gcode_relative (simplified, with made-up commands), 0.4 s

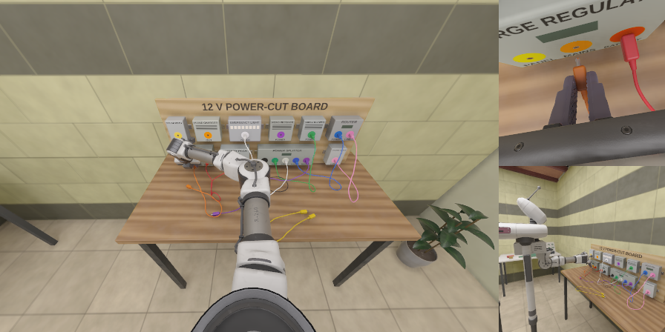R 903 328 874, 53 4 -85, 7 -100 -1, 13. Base. Camera 255 5 1436, 76 4 -65, 6 -100 0

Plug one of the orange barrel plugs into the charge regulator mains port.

G91 G1 X13.6 Y-1.1 Z0.3 A-0.1 B0.5 C0.0 S0.3
